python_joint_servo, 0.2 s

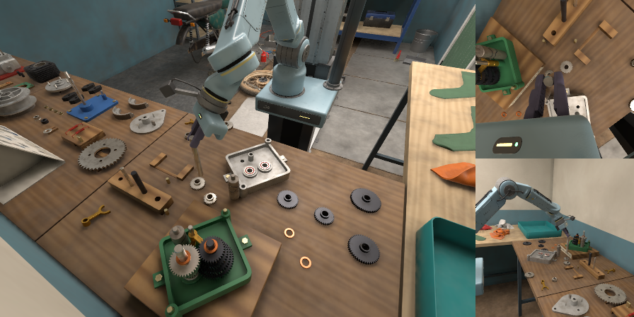R joints 6 37 18 83 -67 53 -116, 716 -19 201, 46 -36 -82, -62 -78 0, 14. Torso joints 522. Base. Camera 1006 273 538, -60 -35 -72, -48 88 -3
arm.servo_j([0.111, 0.648, 0.323, 1.456, -1.164, 0.932, -2.032])
arm.gripper.move(0.014)
torso.move(0.522)
base.move(0.000, 0.000, 0.000)

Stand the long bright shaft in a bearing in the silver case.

arm.servo_j([0.054, 0.577, 0.310, 1.598, -1.190, 0.908, -1.900])
arm.gripper.move(0.000)
